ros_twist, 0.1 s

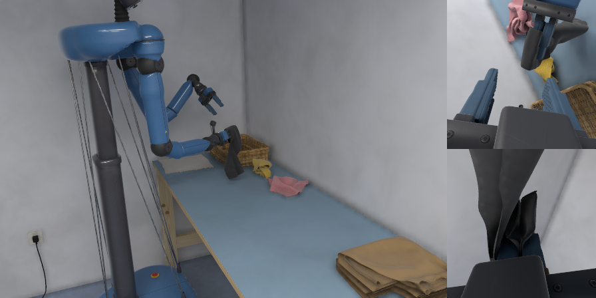R 571 37 271, 87 50 6, -44 81 -39, 8. L 531 107 396, 36 -62 -70, -34 60 -72, 60. Base. Camera -389 -1885 788, 41 87 -28, 90 -44 -5

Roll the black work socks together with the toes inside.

right_twist: {linear: {x: 0.000, y: 0.000, z: 0.000}, angular: {x: 0.00, y: 0.00, z: 0.00}}
right_gripper: {position: 0.000}
left_twist: {linear: {x: 0.000, y: 0.000, z: 0.000}, angular: {x: 0.00, y: 0.00, z: 0.00}}
left_gripper: {position: 0.060}
cmd_vel: {linear: {x: 0.000, y: 0.000}, angular: {z: 0.00}}
